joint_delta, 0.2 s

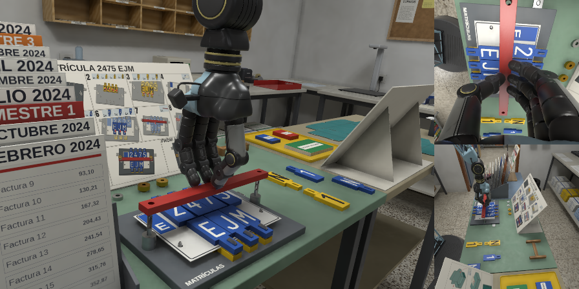R joints -24 35 0 119 0 26 9, 578 225 114, 0 0 -100, 97 25 0, 2, tips 0 -14 176, 30 12 178, 0 11 179, -30 11 179. Torso joints 625. Base. Camera 97 511 335, 82 -49 -29, -49 -87 9

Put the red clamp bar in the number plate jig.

R498502499496499508501498t500530482i500484492m500482492r500482492 B500500500
